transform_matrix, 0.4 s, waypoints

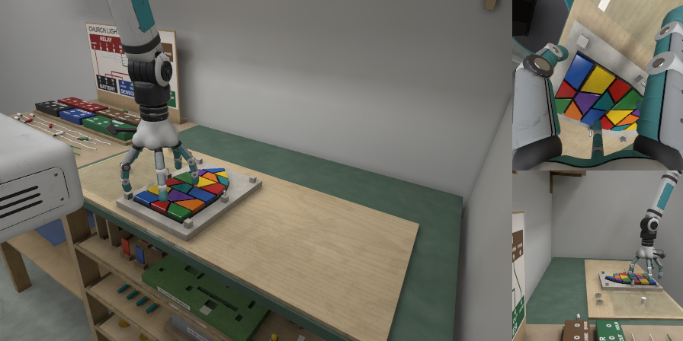R 454 133 77, 0 0 -100, 95 -32 0, 144, tips 0 -77 147, 111 -36 131, 48 66 147, -48 66 147, -113 -37 129. Base. Camera 20 -423 438, 75 49 -44, 57 -82 5
matrix: 0.321 0.947 0.002 0.454 0.947 -0.321 -0.001 0.133 0.000 0.002 -1.000 0.077; gripper: 0.144; thumb: 0.000 -0.077 0.147; index: 0.111 -0.036 0.131; middle: 0.048 0.066 0.147; ring: -0.048 0.066 0.147; little: -0.113 -0.037 0.129
base: 0.000 0.000 0.000

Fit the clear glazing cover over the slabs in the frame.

matrix: 0.454 0.891 0.001 0.461 0.891 -0.454 -0.003 0.166 -0.002 0.002 -1.000 0.083; gripper: 0.118; thumb: 0.000 -0.068 0.146; index: 0.113 -0.037 0.129; middle: 0.038 0.053 0.147; ring: -0.038 0.053 0.147; little: -0.112 -0.036 0.130
